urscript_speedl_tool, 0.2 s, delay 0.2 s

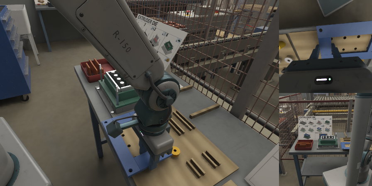R 36 394 265, -1 100 0, -48 -1 88, 40. Base. Camera 427, 2 57 82, 100 -3 0

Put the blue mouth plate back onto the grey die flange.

speedl(in_tool([0.003, 0.003, -0.101, 0.00, 0.00, 0.00]), a=5)
rq_move(195)
set_base([0.000, 0.000, 0.00])
